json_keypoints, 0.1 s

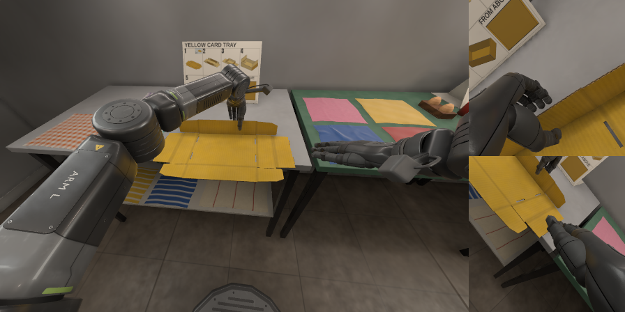R 409 -213 954, 0 0 -100, 93 38 0, 29, tips 56 103 74, 26 140 101, 5 154 102, -18 145 97, -40 123 85. L 724 48 888, -9 0 -100, -100 -3 9, 42, tips 15 -18 124, 21 -75 126, 4 -75 125, -12 -76 122, -27 -78 110. Base. Head 6 36. Camera 164 8 1265, 70 9 -71, 10 -99 -2
{"right": {"points": [409.4, -212.4, 1073.5, 386.5, -221.7, 953.6, 431.5, -203.3, 953.4], "thumb": [56.0, 103.4, 74.2], "index": [26.4, 140.5, 100.7], "middle": [4.7, 153.7, 101.7], "ring": [-17.8, 145.1, 97.3], "little": [-39.5, 122.9, 84.8]}, "left": {"points": [735.3, 48.4, 1007.9, 693.4, 47.5, 891.3, 755.0, 49.2, 885.6], "thumb": [14.9, -18.1, 124.4], "index": [20.9, -74.9, 125.8], "middle": [4.3, -74.8, 125.3], "ring": [-12.5, -75.5, 121.6], "little": [-27.5, -77.9, 109.6]}, "base": [0.0, 0.0, 0.000], "head": [0.106, 0.627]}

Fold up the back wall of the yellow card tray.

{"right": {"points": [409.2, -212.5, 1073.4, 386.2, -221.8, 953.5, 431.5, -203.3, 953.3], "index": [27.1, 143.3, 97.1], "middle": [4.7, 153.8, 101.7], "ring": [-18.0, 144.3, 97.6], "little": [-39.5, 123.0, 84.6]}, "left": {"points": [736.4, 48.4, 1019.7, 694.7, 47.5, 903.0, 756.2, 49.2, 897.3], "thumb": [14.8, -18.2, 124.4], "index": [20.8, -75.5, 126.0], "middle": [4.3, -74.9, 125.2], "ring": [-13.0, -76.2, 121.1]}, "base": [-0.1, 0.0, 0.000]}
